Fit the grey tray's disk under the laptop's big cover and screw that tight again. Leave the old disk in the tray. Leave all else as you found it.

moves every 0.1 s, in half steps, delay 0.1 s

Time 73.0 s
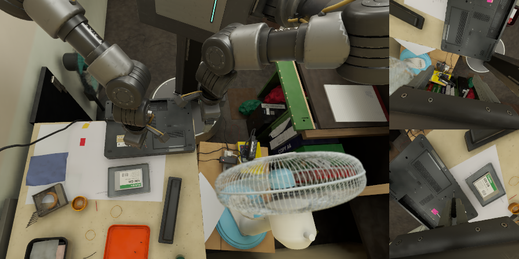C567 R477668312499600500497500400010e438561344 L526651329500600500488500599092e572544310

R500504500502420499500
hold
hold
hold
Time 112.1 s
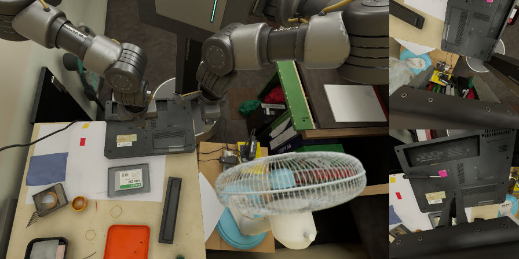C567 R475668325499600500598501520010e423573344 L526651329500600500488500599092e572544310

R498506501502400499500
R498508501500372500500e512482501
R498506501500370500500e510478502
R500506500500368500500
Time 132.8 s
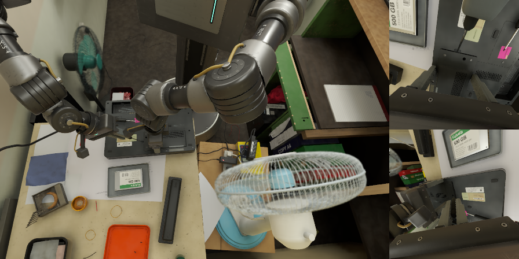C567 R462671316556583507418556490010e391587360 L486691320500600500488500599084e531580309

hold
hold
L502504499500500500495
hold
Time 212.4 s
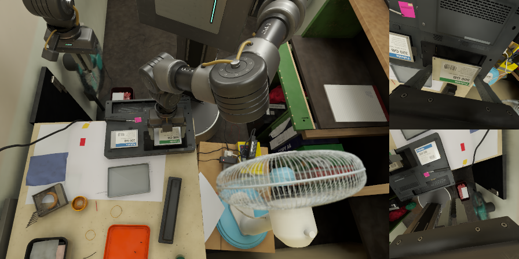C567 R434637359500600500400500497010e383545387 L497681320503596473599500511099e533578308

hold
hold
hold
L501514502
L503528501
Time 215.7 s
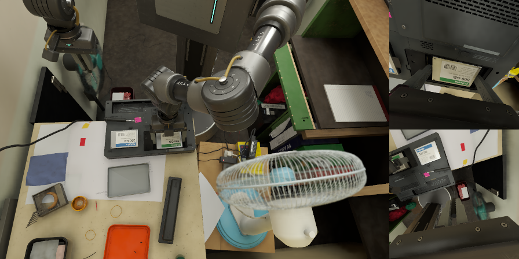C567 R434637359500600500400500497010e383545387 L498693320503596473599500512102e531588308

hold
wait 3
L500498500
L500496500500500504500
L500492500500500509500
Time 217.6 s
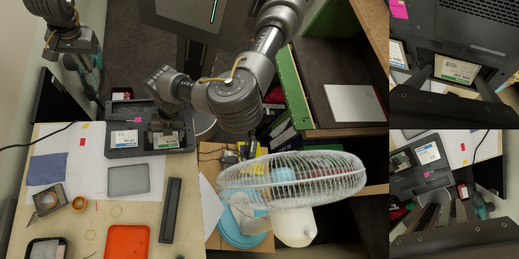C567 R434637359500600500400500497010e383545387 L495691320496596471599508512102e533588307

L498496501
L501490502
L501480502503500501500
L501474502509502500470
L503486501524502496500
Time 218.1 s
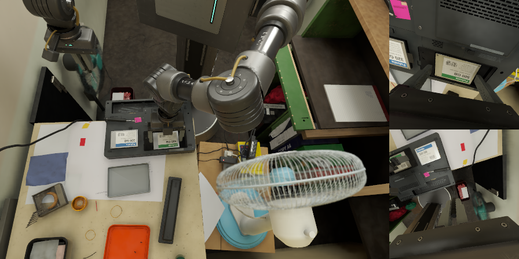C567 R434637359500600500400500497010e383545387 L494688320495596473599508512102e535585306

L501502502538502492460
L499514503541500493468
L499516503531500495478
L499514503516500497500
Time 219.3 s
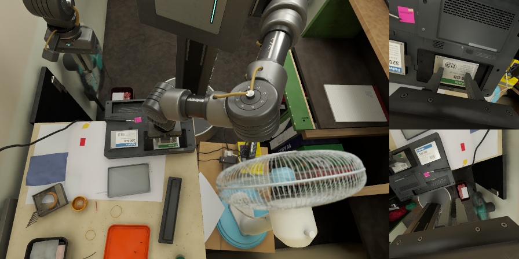C567 R434637359500600500400500497010e383545387 L494691321500600500599500512050e543589303

L500506500
L500500500
hold
hold
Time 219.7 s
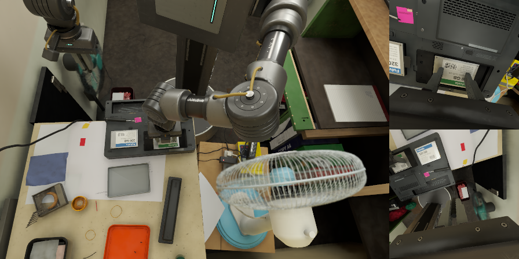C567 R434637359500600500400500497010e383545387 L494691321500600500599500512050e543590303

hold
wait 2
L502476499
L502454499500498500503
L498448505500488500500
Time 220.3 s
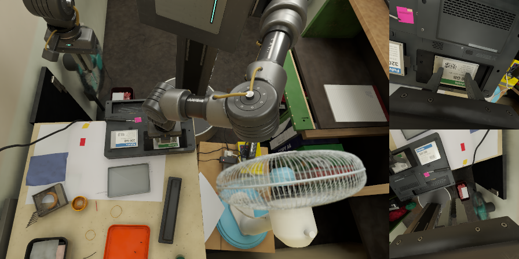C567 R434637359500600500400500497010e383545387 L495689321500600500599500512050e544586303

L496462515500472500506
L492478526500454500500
L486488533500440500506
L483494536500434500500
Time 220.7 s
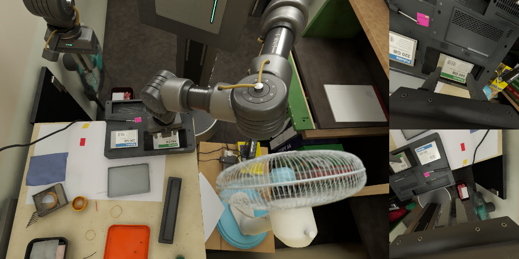C567 R434637359500600500400500497010e383545387 L493682324500600500594500535065e542585303

L482496539500432500507e474508510
L482496539500430500500e474508510
L482496539500428500506e474506510
L482496539500430500500e469490514
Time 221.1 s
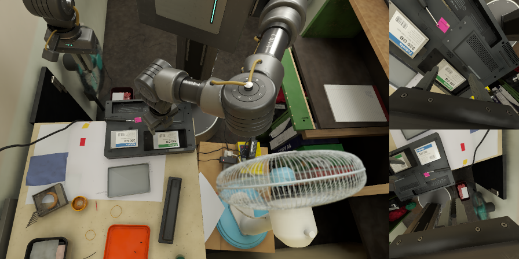C567 R434637359500600500400500497010e383545387 L490681331500600500572500570072e538586305

L482496539501430502506e468484517
L482496539500430500500
L484496538500430500505
L486496533502438499500
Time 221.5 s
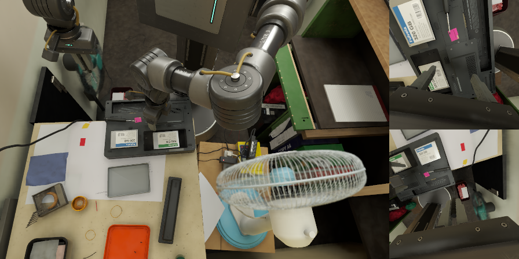C567 R434637359500600500400500497010e383545387 L486680340500600499524501597089e530586309

L488498527503448501500
L491498519500462500500e483496510
L493498514500476500500e486488508
L497498508e492488506
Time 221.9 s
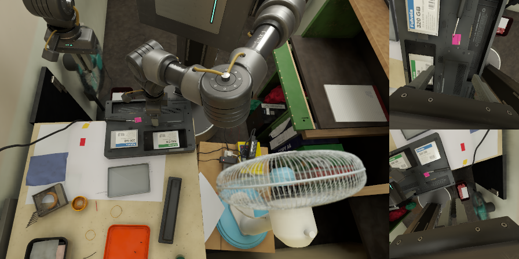C567 R434637359500600500400500497010e383545387 L484680345500600500491500600089e527586311

hold
L502500499500500500500
hold
L500500500
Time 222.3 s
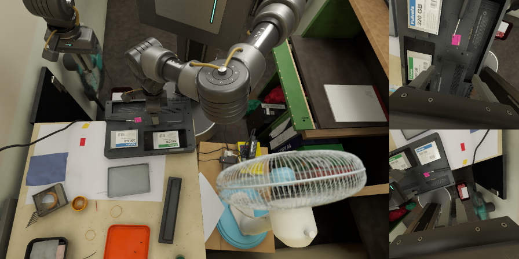C567 R434637359500600500400500497010e383545387 L484679345500600500488500599089e527585311

hold
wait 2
L500522500
L501542502
L501550502
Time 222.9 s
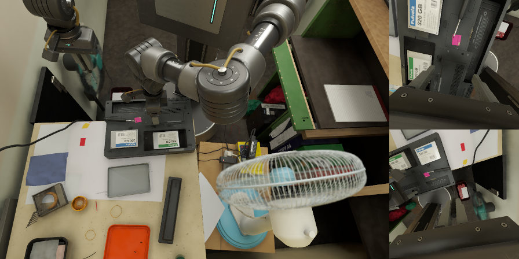C567 R434637359500600500400500497010e383545387 L484682345500600500488500599089e526588311

L500542500
L502528499
L500518500
L500508500
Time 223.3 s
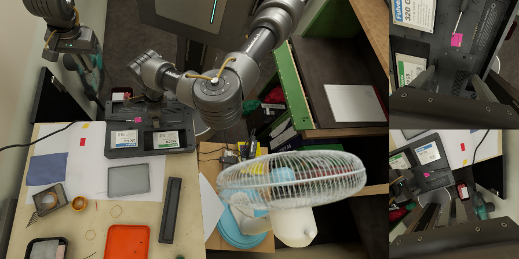C567 R434637359500600500400500497010e383545387 L484689345500600500488500599089e526593311

L501504502
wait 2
L500500500500500500496
hold
L500500500500500500492
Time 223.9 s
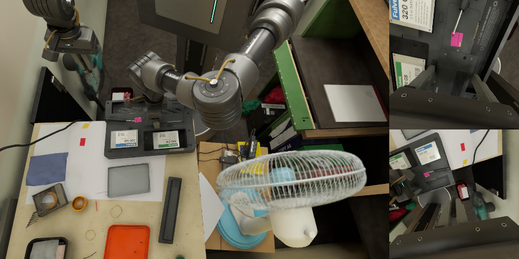C567 R434637359500600500400500497010e383545387 L484691345500600500488500599089e525594311

hold
L500500500500500500494
hold
hold
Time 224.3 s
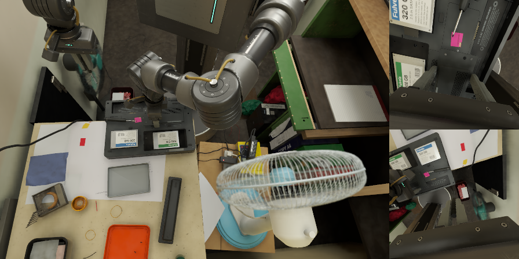C567 R434637359500600500400500497010e383545387 L484691345500600500488500599079e525594311

hold
L500500500500500500495
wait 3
L502484499
L501470497
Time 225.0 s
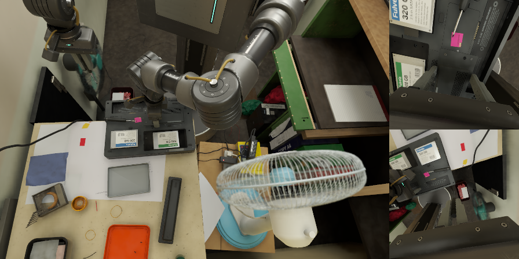C567 R434637359500600500400500497010e383545387 L484691345500600500488500599079e525594311

L502468484
L502476466501500502500
L504488446499500503500
L506496431499500503500
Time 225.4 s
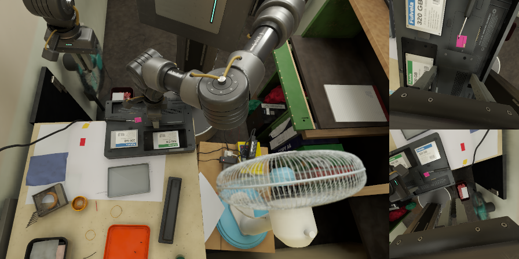C567 R434637359500600500400500497010e383545387 L484685341499600500488500599079e528590310

L507502422e537490481
L505502423499500503500e535492484
L504504432499500503500e531498486
L504510441499500503500e526504488
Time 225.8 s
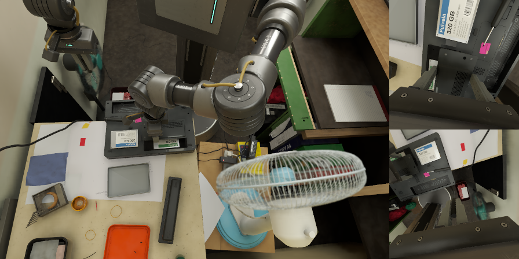C567 R434637359500600500400500497010e383545387 L485685325498600500488500599079e537589305

L503518463
L502526486
L499522498
L498512501
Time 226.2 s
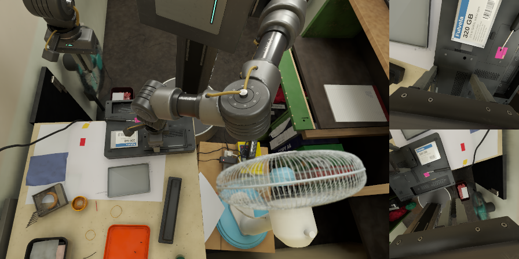C567 R434637359500600500400500497010e383545387 L486690320497600500488500599079e539591304

L500506500
hold
hold
L499500498
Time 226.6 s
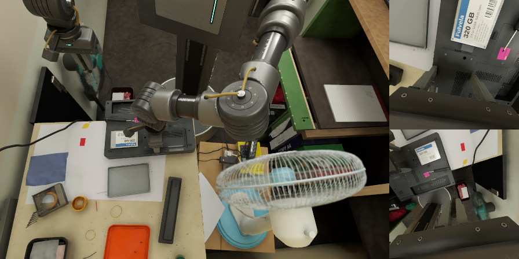C567 R434637359500600500400500497010e383545387 L486690320497600500488500599079e539592304

L498500501
L500500504
hold
L500500500
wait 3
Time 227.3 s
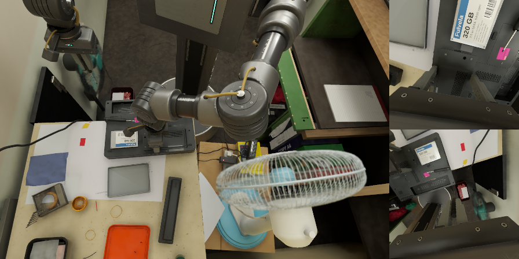C567 R434637359500600500400500497010e383545387 L486690320497600500488500599079e538592305

L502500499
hold
L504500500
L504500500
L504500500
L504500500
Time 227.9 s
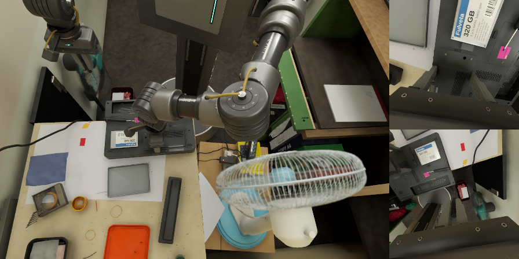C567 R434637359500600500400500497010e383545387 L486690320497600500488500599079e539592304

hold
L503500501
L500500500
hold
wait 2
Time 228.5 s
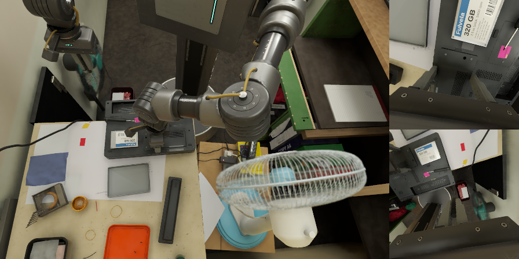C567 R434637359500600500400500497010e383545387 L487690320497600499488500599079e539592304

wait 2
L500500500500500500510
L498500501500500500504
hold
L500500500501500502504
hold
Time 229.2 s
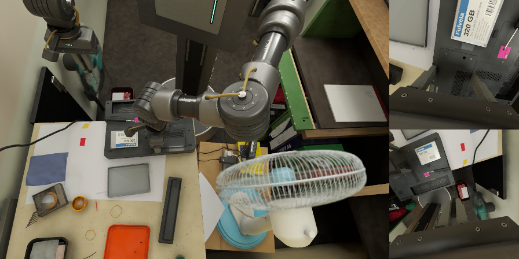C567 R434637359500600500400500497010e383545387 L486691320497600500488500599083e539592304

L502498499
L501486502
L501476502499500498472
L501480502
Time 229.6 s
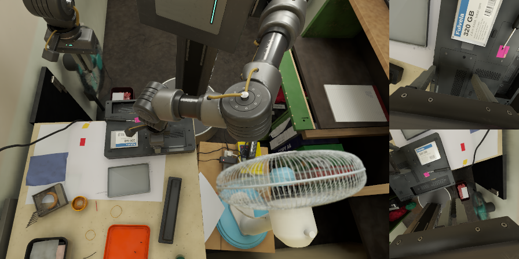C567 R434637359500600500400500497010e383545387 L487688320497600500488500599085e540591304

L502492499501500497460
L503500501501500497460
L503504501500500496463
L501510502
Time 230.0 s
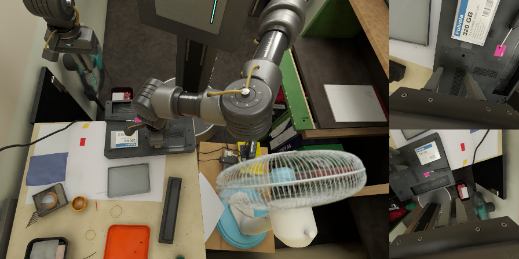C567 R434637359500600500400500497010e383545387 L487687320499600500488500599038e539590304

L500512500
L500510500
L502506499
L502504499
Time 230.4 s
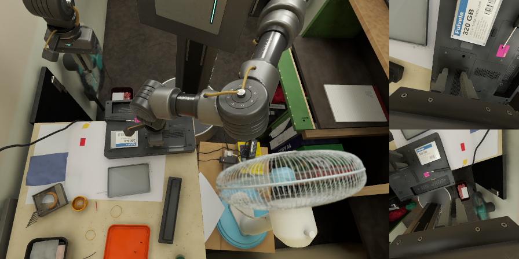C567 R434637359500600500400500497010e383545387 L487689320500600500488500599030e538591305

L500504500
L503504501
L505504502
L506504499
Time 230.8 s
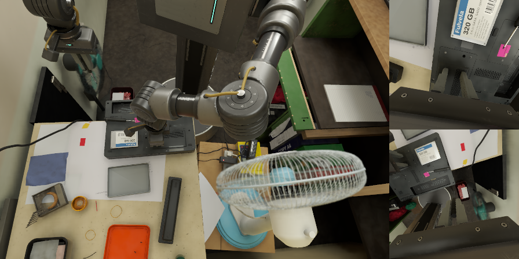C567 R434637359500600500400500497010e383545387 L487690320499600500488500599030e539592304

L505504498
L505504496
L505504496
L504504498
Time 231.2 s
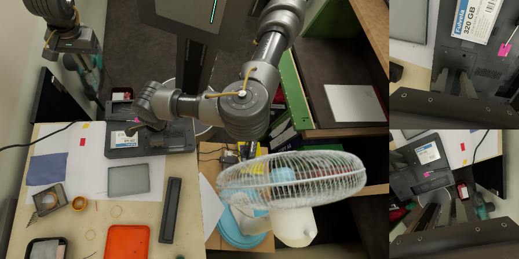C567 R434637359500600500400500497010e383545387 L487690320499600500488500599030e539592304

L503504503
L504504505
hold
L503504507
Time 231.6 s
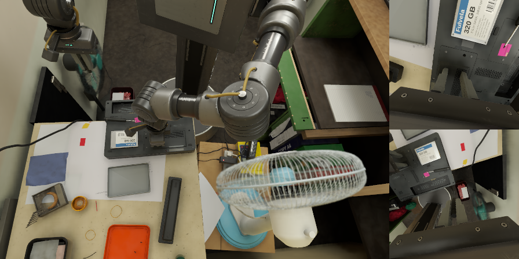C567 R434637359500600500400500497010e383545387 L488690320499600500488500599030e539592304

hold
L503504503
L502504499
L501504497
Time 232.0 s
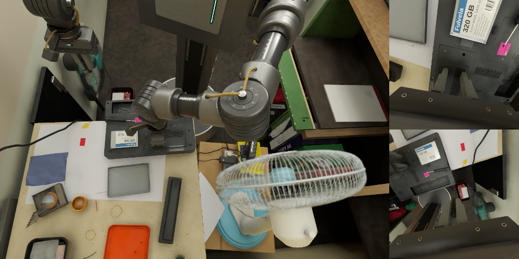C567 R434637359500600500400500497010e383545387 L488690321499600500488500599030e539592304

hold
L498504496
L499504498
hold
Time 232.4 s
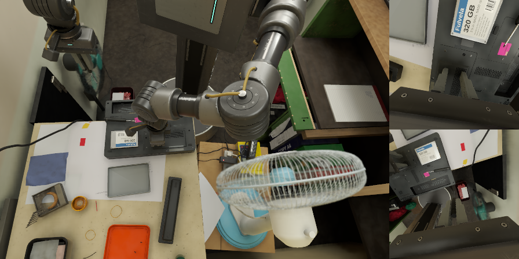C567 R434637359500600500400500497010e383545387 L488690321500600500488500599030e539592304

hold
R505502496 L499500498
R522514477 L497482499
R542526457500498500500 L497460499
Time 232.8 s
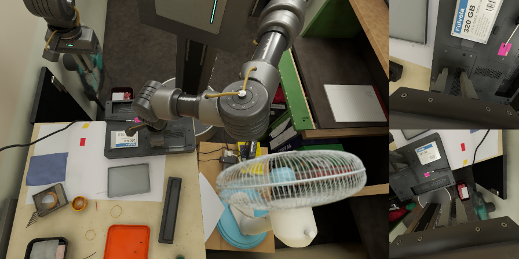C567 R434637358500600500400500497010e384545387 L488690320500600500488500599030e539592304

R554532445500496500500 L504444500
R556532444 L517440503500500500517e518450496
R557532446500496500500 L544436511e538444492
R555532447 L569432517500500500533
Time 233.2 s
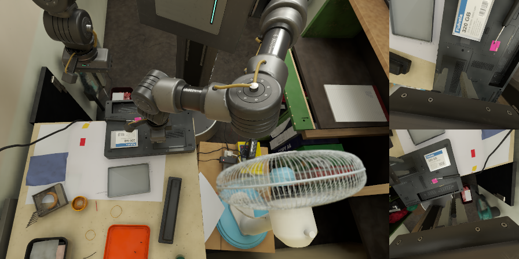C567 R446644346499600500400499494010e396550369 L491677321500600500488500599037e543582303

R557532446499496498500 L588430520
R556532444e557522446 L597430520502500499527
R556534444498496501500 L598428522e582416502
R554532445 L594430523502500499511e583414509
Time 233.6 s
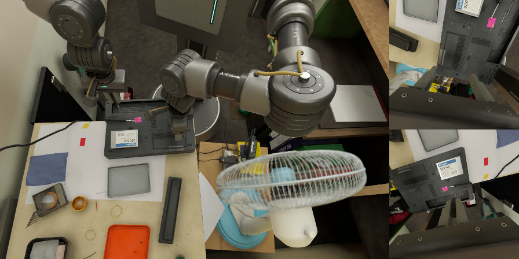C567 R456650336500600501400500492010e404553361 L507665325499600500488500599078e556573301

R555532447 L584438521e577434511
R554532445499498498500 L571450516502500499504e571452512
R554534445499496498500 L550466508e549470511
R552532446 L531478506
